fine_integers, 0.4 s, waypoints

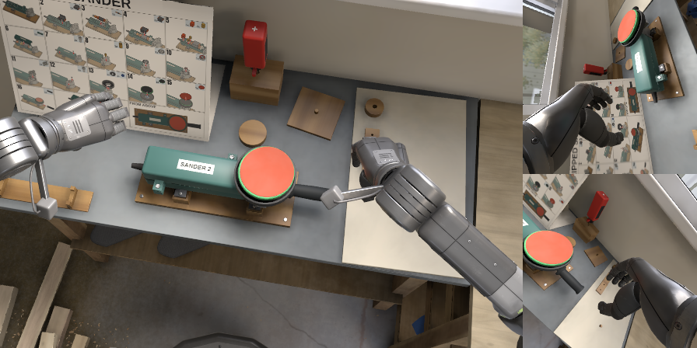R 478 -212 203, 0 0 -100, 97 25 0, 46, tips 15 16 124, 21 78 125, 4 77 125, -13 78 121, -27 79 110. L 485 258 222, 44 25 -86, -49 87 0, 63, tips 15 -8 124, 21 -86 126, 4 -86 126, -12 -86 121, -28 -88 109. Base. Camera 97 -93 1143, 36 5 -93, 16 -99 0
47777,-21171,20271,-19194,-24867,-14,4617,1527,1628,12427,2108,7758,12512,379,7733,12491,-1272,7798,12135,-2745,7941,10951,48522,25803,22236,-6696,25394,1798,6295,1502,-767,12443,2141,-8554,12580,367,-8570,12563,-1249,-8612,12123,-2752,-8788,10906,0,0,0

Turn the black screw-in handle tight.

done
